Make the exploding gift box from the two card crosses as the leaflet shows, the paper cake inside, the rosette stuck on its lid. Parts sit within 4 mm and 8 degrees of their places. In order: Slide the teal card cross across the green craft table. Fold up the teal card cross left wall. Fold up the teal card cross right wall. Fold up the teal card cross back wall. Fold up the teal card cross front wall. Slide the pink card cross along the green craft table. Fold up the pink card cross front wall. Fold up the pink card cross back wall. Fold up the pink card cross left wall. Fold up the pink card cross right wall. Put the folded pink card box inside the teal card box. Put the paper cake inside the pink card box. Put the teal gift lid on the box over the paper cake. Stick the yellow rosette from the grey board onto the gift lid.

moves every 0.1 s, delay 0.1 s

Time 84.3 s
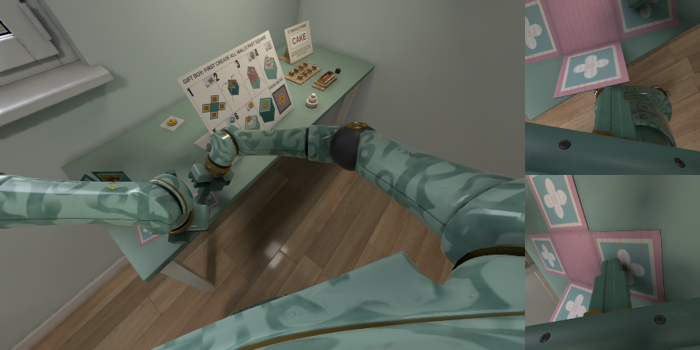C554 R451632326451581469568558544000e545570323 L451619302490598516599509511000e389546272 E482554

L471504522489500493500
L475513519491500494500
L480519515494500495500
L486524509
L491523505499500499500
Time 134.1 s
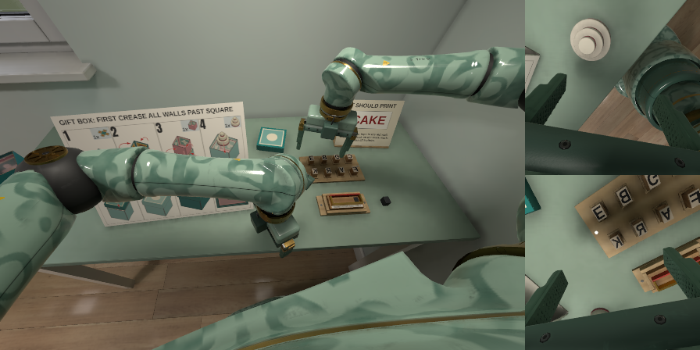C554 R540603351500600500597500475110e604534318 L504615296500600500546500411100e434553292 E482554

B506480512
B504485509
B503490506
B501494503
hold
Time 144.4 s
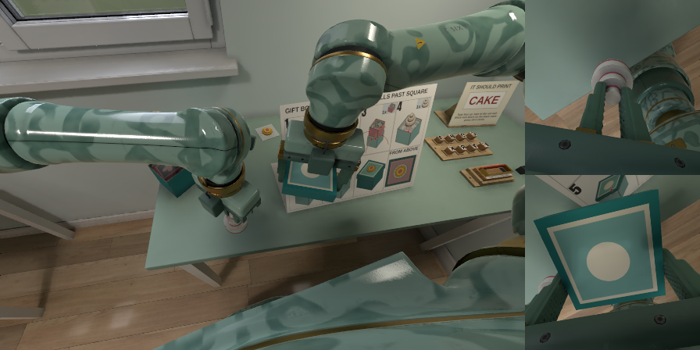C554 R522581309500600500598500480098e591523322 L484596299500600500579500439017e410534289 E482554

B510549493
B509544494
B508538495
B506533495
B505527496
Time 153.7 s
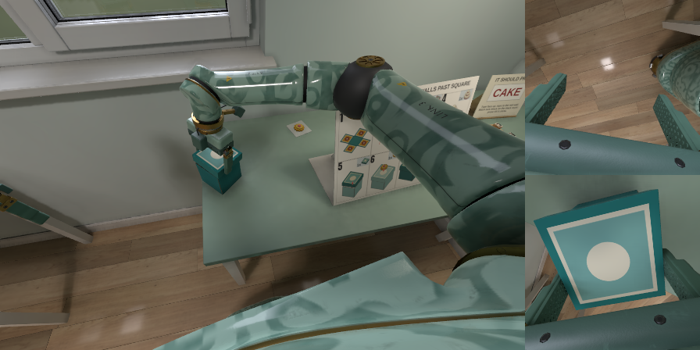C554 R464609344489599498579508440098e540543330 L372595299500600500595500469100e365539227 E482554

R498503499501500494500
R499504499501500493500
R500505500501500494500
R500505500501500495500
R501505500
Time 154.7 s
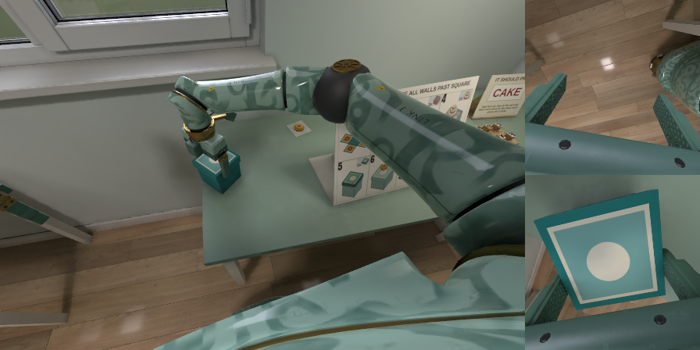C554 R463614344500600500580500440098e532544328 L372595299500600500595500469100e365539227 E482554

R501505499
R501504499
hold
hold
R500500500500500500511
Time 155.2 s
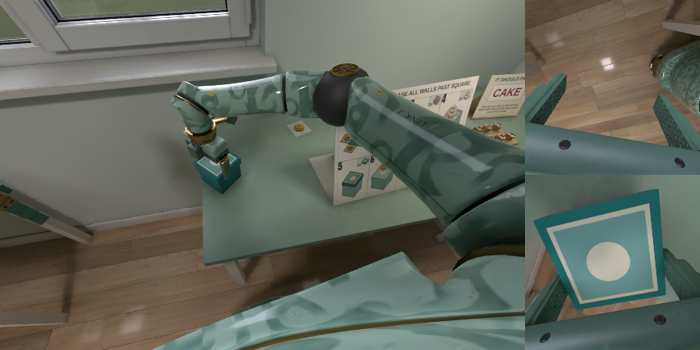C554 R463616344500600500580500440099e532545328 L372595299500600500595500469100e365539227 E482554

hold
hold
hold
hold
hold
R501493499
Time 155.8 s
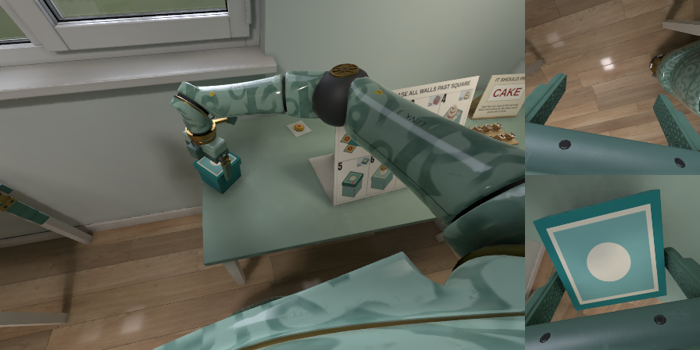C554 R463616344500600500580500440110e532545327 L372595299500600500595500469100e365539227 E482554

R501484499
R501474500
R502469496e505485503
R511472481500498500500
R521478465500495500500
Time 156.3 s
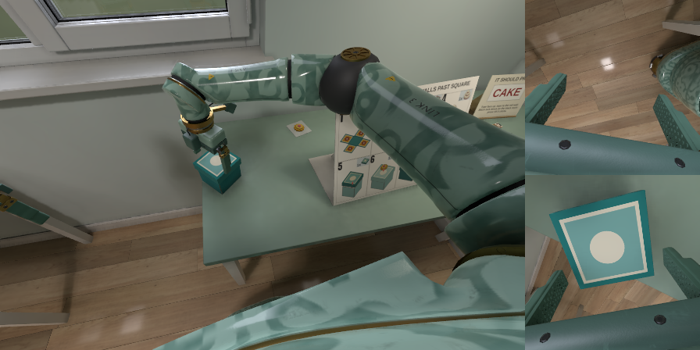C554 R466603339500600501581501441110e536539329 L372595299500600500595500469100e366539227 E482554

R527482457500494500500
R528483455499494499500
R527483455499493499500
R526483455499493499500
R527483455499494499500
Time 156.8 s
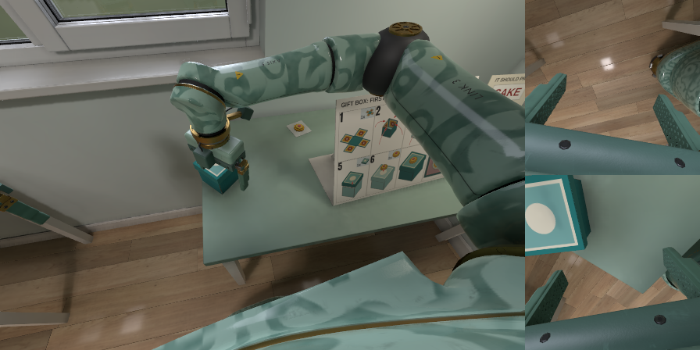C554 R480594317500600501587501451110e550532332 L372595299500600500595500469100e365539227 E482554

R528483455499494499500e515495501
R528484455499494499500
R525485458499494499500
R516490473499496499500
R507496489
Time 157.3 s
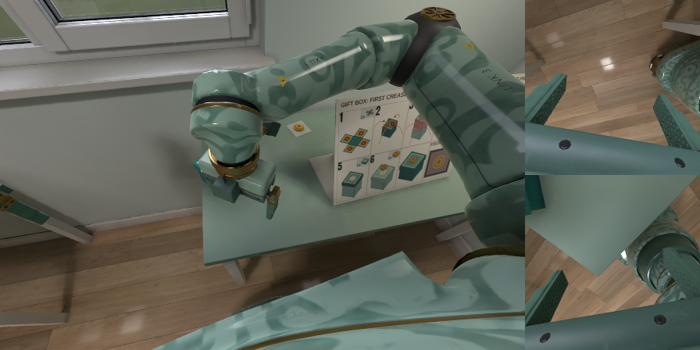C554 R491587299500600501591500459110e555529332 L372595299500600500595500469100e365539227 E482554

R501500498
hold
hold
hold
R500500499
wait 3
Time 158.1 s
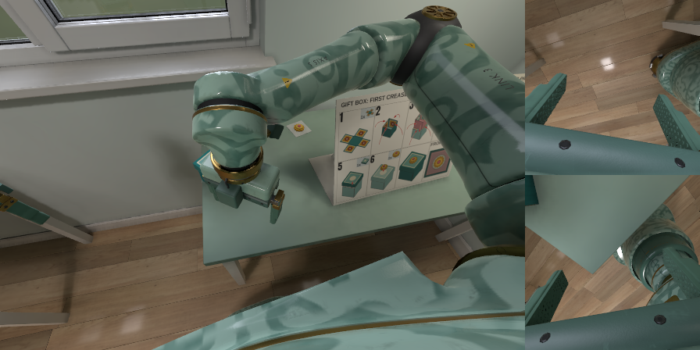C554 R491587298501600500591499459110e555529332 L372595299500600500595500469100e365539227 E482554

B501499497
B502496489
B504492478
B507488466
B510483454
B511479444
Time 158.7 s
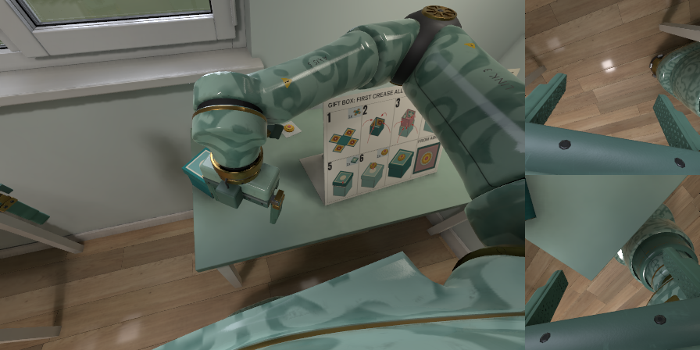C554 R491587298501600500591499459110e558529333 L372595299500600500595500469100e367539231 E482554

B512476436
B514473429
R501499499 B515471424
B515470421
B515470419
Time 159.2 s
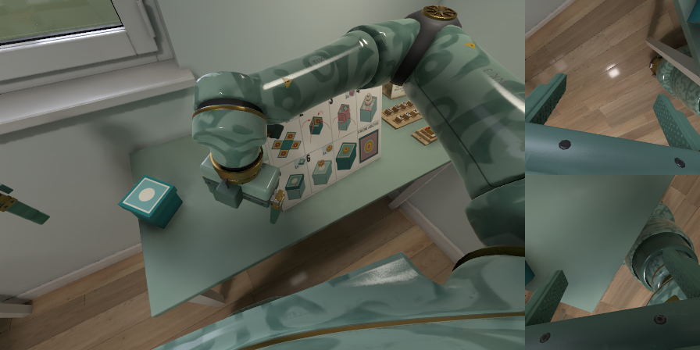C554 R491587298501600500591499459110e560529332 L372595299500600500595500469100e367539233 E482554

B515470420
B515471423
B514472427
B512475434
B511479443
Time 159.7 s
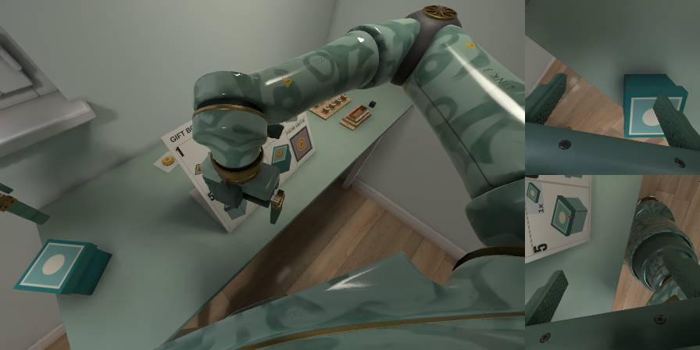C554 R491587298500600500591499459110e558529332 L372595299500600500595500469100e366539231 E482554

B510482452
B508486463
B505491475
B502496488
hold
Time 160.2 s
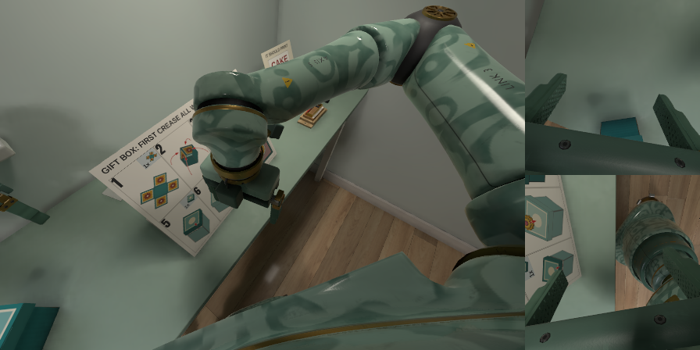C554 R491587298500600500591500459110e554529332 L372595299500600500595500469100e365539227 E482554

hold
hold
hold
hold
hold
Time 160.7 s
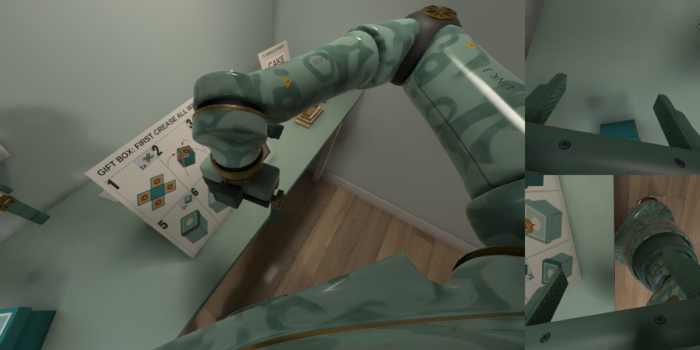C554 R491587298500600500591499459110e555529332 L372595299500600500595500469100e365539227 E482554

E504499
E521497
E551493
E586488
E616483
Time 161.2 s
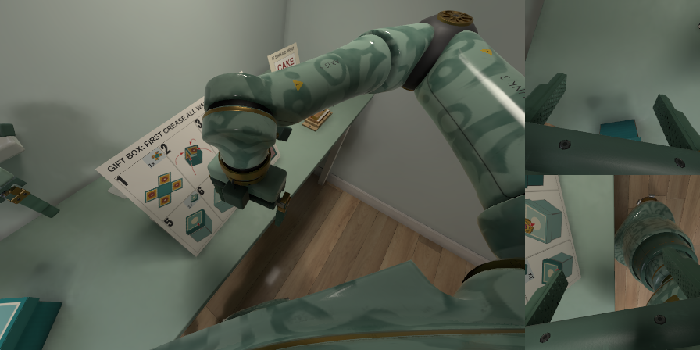C553 R502587298500600500583499445110e570529321 L384596319500600500589500454100e366539249 E491553

E636480
E643479
E637480
E616483
E584488
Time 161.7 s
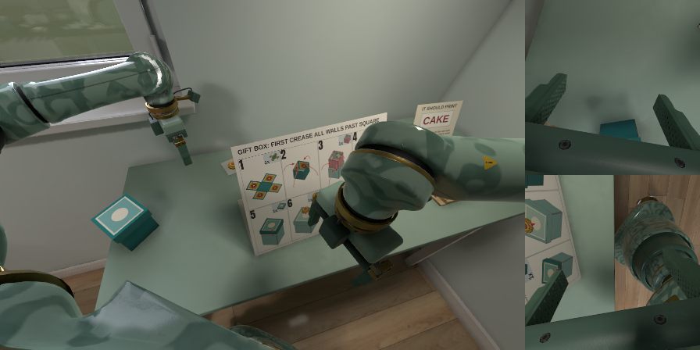C547 R539589283500600500533499406110e607531260 L457597370500600500543500410100e401541326 E528548

hold
hold
hold
hold
hold
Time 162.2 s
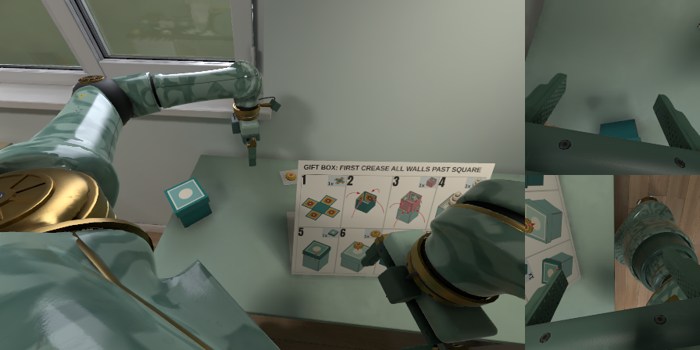C546 R549589273500600499511499401110e610531235 L489598376500600500522500402100e424541345 E541546

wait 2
L515513504
L531526508500501500500
L539534509500502500500
L539533509
L538533509501502499500
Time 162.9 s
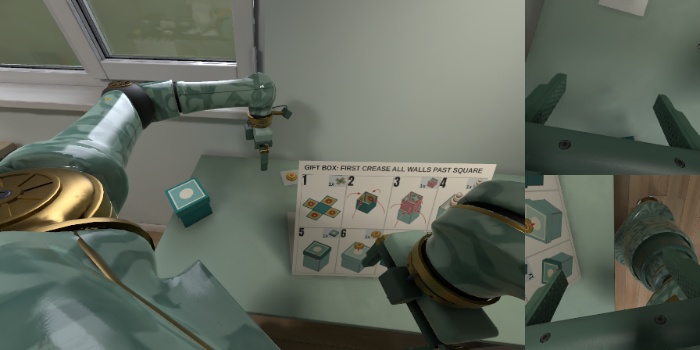C546 R549589272500600499511499401110e610531235 L501608379499600499520499402100e438547349 E541546

L538532510
L539533510501502499500
L536530509
L523519505501501500500
hold
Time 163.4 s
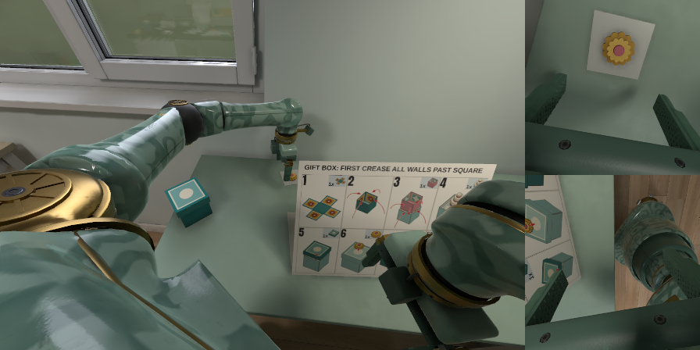C546 R549589272500600499511499401110e610531235 L520625384500600499518499402100e460556348 E541546

hold
hold
L510507501500499499462
L518515502500498499500
L515518501
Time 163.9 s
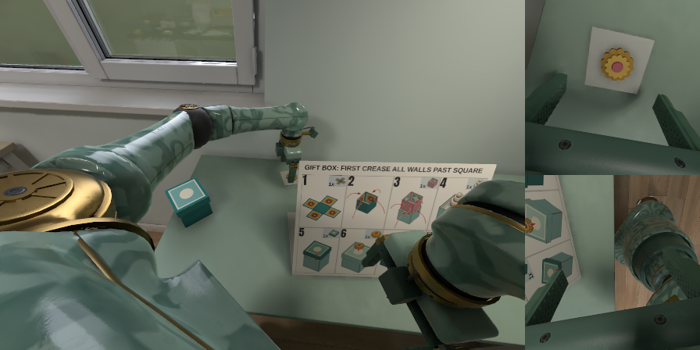C546 R549589273500600499511499401110e610531235 L523627385500600500518500402070e465558347 E541546

L506517501
L500512500
L500507499
hold
hold
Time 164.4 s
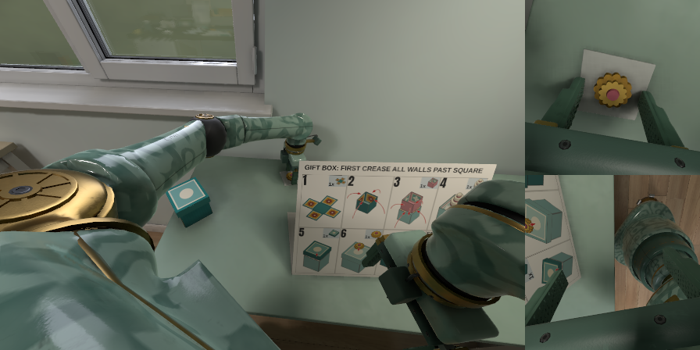C546 R549589272500600499511499401110e610531235 L526634385501600500519500402062e468561346 E541546

hold
L499499500500500500475
hold
hold
L500500500500500500493
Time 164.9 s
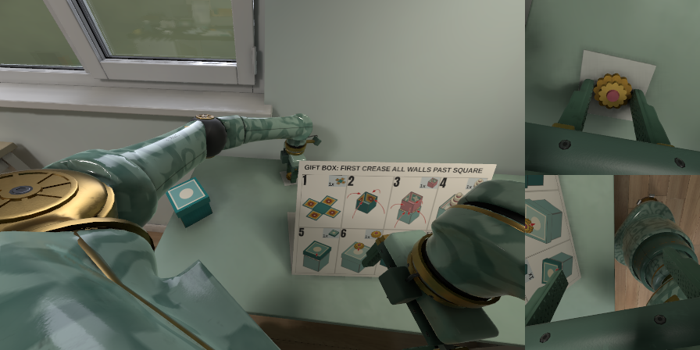C546 R549589272500600499511499401110e610531235 L526634385500600500519500402041e468561346 E541546

hold
hold
L500500499499499500500
L500500499497499500500
L500500500494500499500
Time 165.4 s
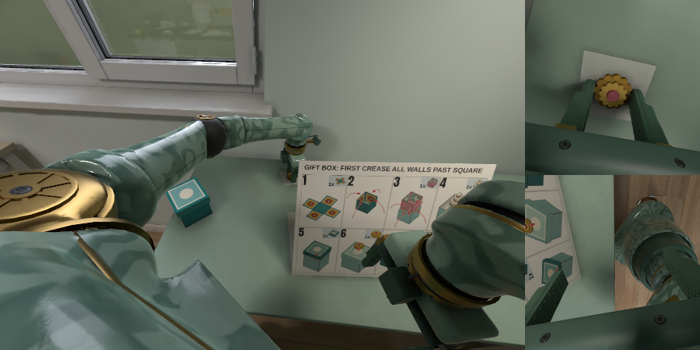C546 R549589273500600499511499401110e610531235 L526634385500600499520499402040e469561346 E541546

L500500500493500499500
L499500499495500499500
L499499499
L499495499502500500500
L500491500505500501500
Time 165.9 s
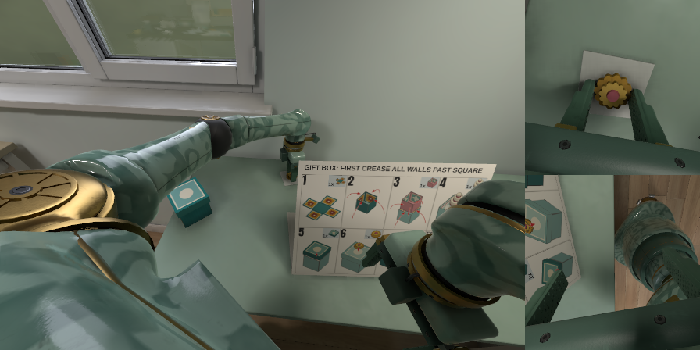C546 R549589272500600499511499401110e610531235 L526633385502600492520492402040e470561345 E541546

L500486500506500501500
L500483499505500501500
L499488499503500501500
hold
hold
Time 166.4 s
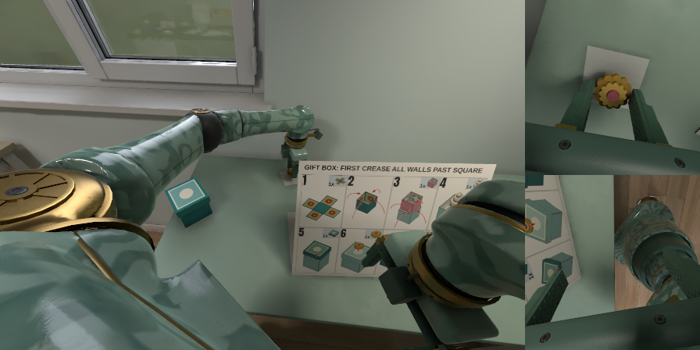C546 R549589273500600499511499401110e610531235 L526627385500600500520500402040e466558347 E541546

hold
hold
hold
L501499500
hold
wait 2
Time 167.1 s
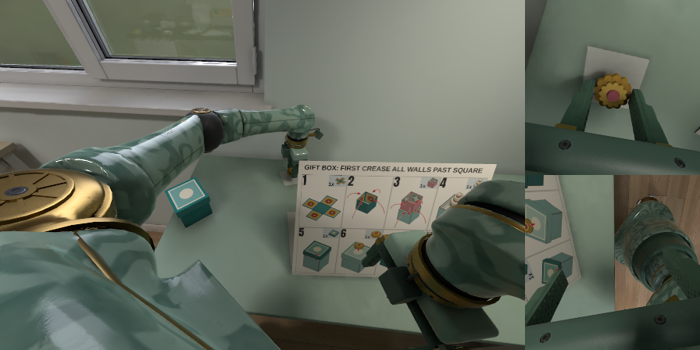C546 R549589273500600499511499401110e610531235 L526627385500600500520500402040e467558347 E541546

L487483494500498500500e479488506
L474468489500495500500
L465465485500493500500
L462471483499493500500
L458480481499494501500
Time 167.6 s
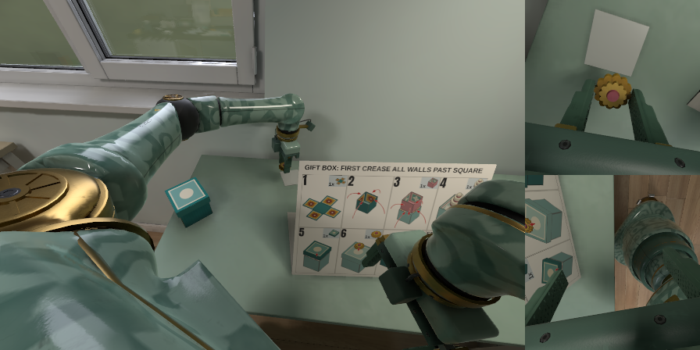C546 R549589273500600499511499401110e610531235 L514615380501600501528501404040e448550350 E541546

L454488479499494501500
L452493478499493501500
L452494479498493500500
L453494479498493500500
L453494479499494501500
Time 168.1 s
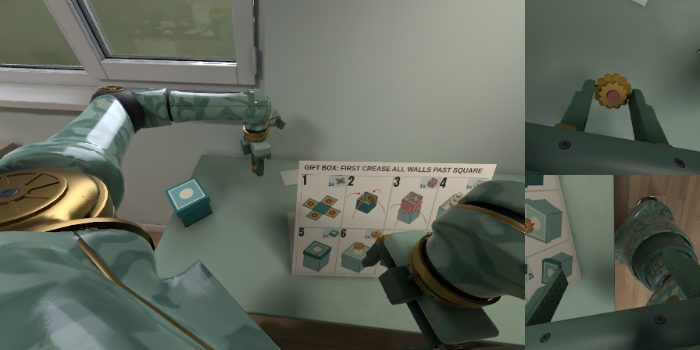C546 R549589272500600499511499401110e610531235 L490610369501600501539500408040e423545344 E541546

L452494478500494501500
L452494478499493500500
L453494479499493500500
L453494479499494501500
L453494479499494501500
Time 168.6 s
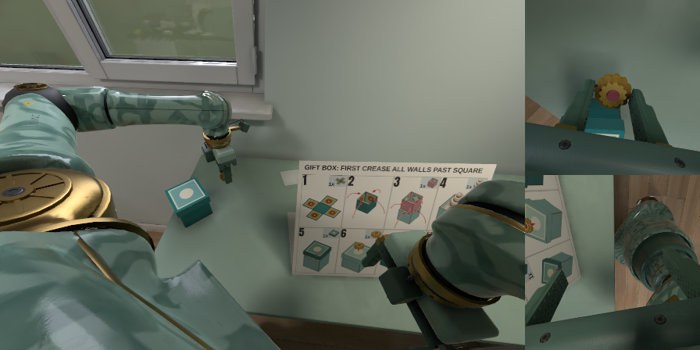C546 R549589272500600499511499401110e610531235 L465607358500600501549501413040e400539330 E541546

L453495479499493500500
L453497479500493500500e468486459
L456498480500494500500
L472499487
L489500494499499501500
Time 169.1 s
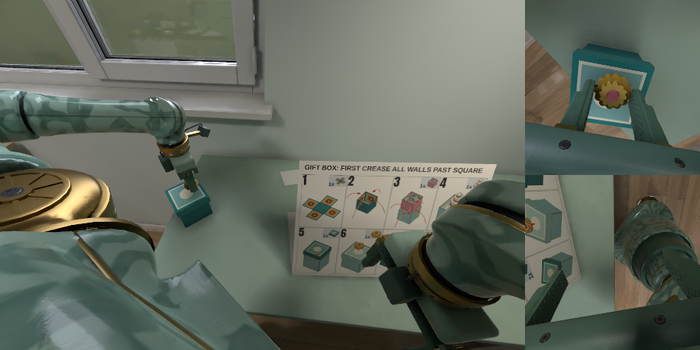C545 R549589273500600500511500401110e611531235 L444606349501600501558500418040e385531311 E541546

hold
hold
hold
hold
L495506498500498500500
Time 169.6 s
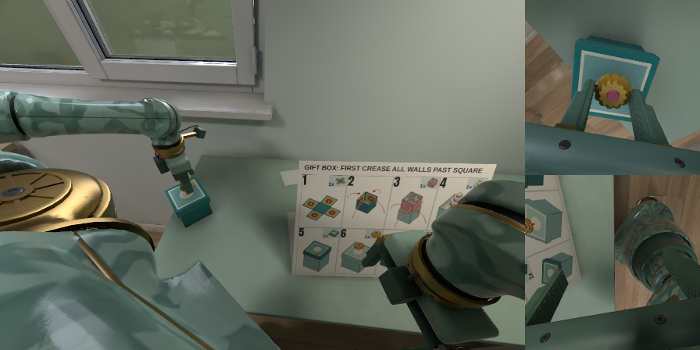C546 R549589273500600500511499401110e610531235 L444606348500600500558500418040e385531311 E541546

L492513495500497500500
L494513496
L498509498
L500505499
L500503499500500500512
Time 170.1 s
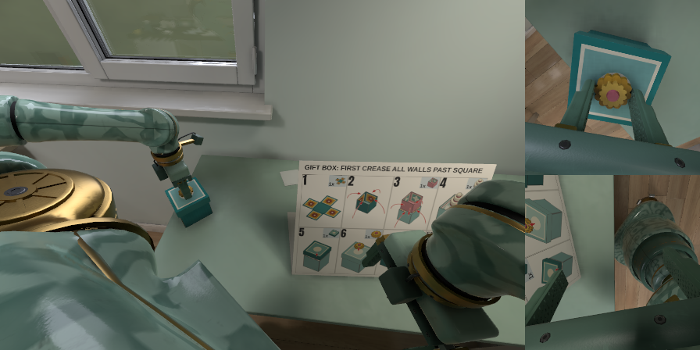C546 R549589272500600499511499401110e610531235 L441611347500600500560500420040e385531310 E541546

hold
L500500500
hold
L500500500
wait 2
L500491500
L500484500500499500460
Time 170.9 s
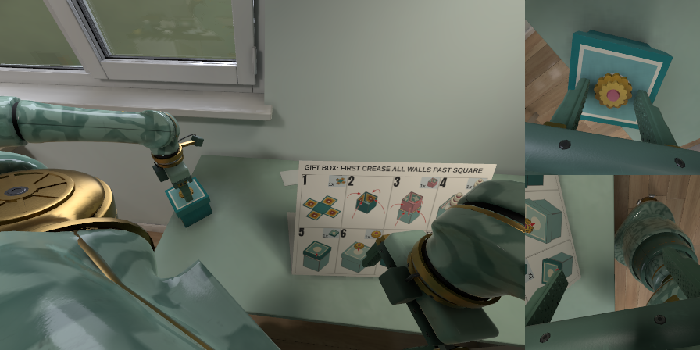C546 R549589272500600499511499401110e610531235 L441612347500600500560500420052e385531310 E541546

L500487499500499500460
L500495499500500500460
L500501500500501500484
L500504500
L500505500500500500500
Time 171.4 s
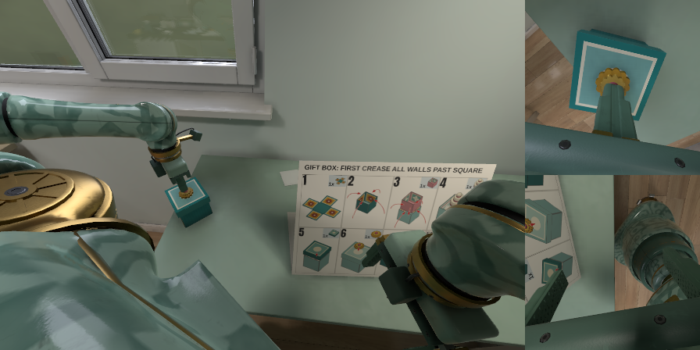C546 R549589272500600499511499401110e610531235 L441608347500600500560500420000e384530309 E541546

L500505499
hold
hold
hold
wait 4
L499497500
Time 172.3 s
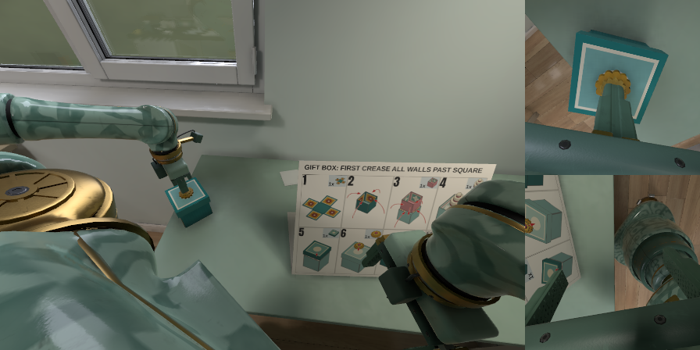C546 R549589273500600500511499401110e610531235 L442609347500600500560500420000e385530310 E541546

L497489499500500500540e497501494
L488474497500500500540e491498481
L476463494500500500540
L461463490500500500539
L456471489
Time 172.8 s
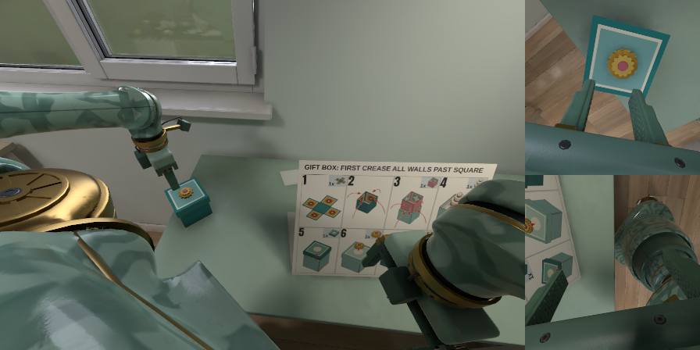C546 R549589272500600499511499401110e610531235 L432596345500600501560500420069e379527297 E541546

L470484492
L488494497
hold
hold
hold
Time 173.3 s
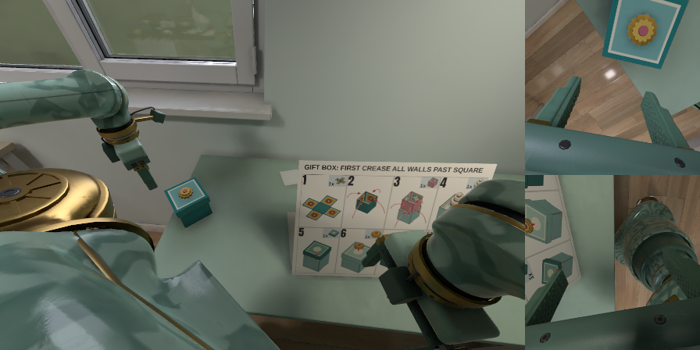C546 R549589272500600499511499401110e610531235 L424592343500600500560500420070e377525289 E541546

hold
hold
hold
hold
hold
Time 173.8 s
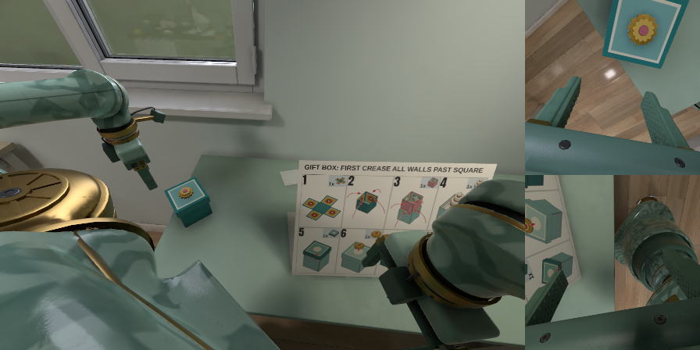C546 R549589272500600499511499401110e610531235 L424592343500600500560500420070e378525289 E541546

hold
hold
hold
hold
hold
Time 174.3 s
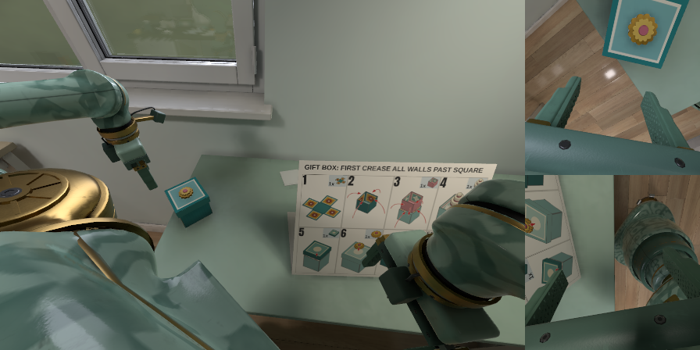C546 R549589272500600499511499401110e610531235 L424592343500600500560500420070e378525289 E541546

done
